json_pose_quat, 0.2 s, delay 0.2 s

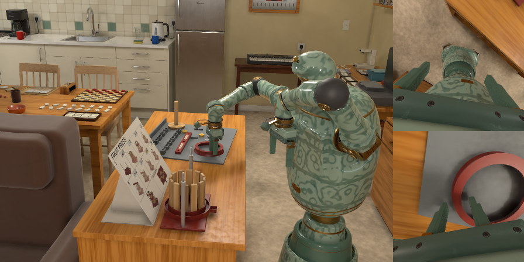R 342 -469 36, 1 -1 -100, -1 -100 1, 42. L 288 72 226, 0 0 -100, 0 -100 0, 110. Base. Camera 1015 1284 832, -30 -89 -35, -95 31 2
{"right": {"position": [0.342, -0.469, 0.036], "rotation": [0.003, 1.000, -0.006, 0.005], "gripper": 0.042}, "left": {"position": [0.288, 0.072, 0.226], "rotation": [0.001, -1.000, -0.001, 0.001], "gripper": 0.110}, "base": [0.000, 0.000, 0.000]}

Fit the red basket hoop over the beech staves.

{"right": {"position": [0.342, -0.469, 0.031], "rotation": [0.000, 1.000, -0.005, 0.005]}, "left": {"position": [0.288, 0.073, 0.226]}}
